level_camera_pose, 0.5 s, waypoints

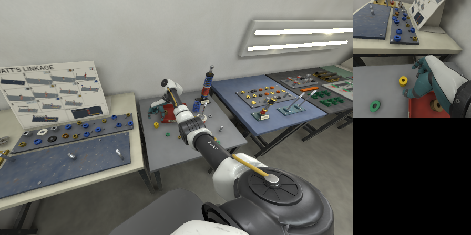R -108 573 515, -7 90 -42, -99 0 17, 47, tips 15 4 124, 15 89 126, 6 44 74, -10 40 66, -22 39 59. Base. Head -32 43. Camera 636, 3 74 68, 100 -5 0
R473643379493590458401500517047t500500500i500500500m500500500r500500500l500500500 B500500500 E500500

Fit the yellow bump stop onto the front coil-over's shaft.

R473649376493591458401500517041t500505500i500496500r500500499 E501500
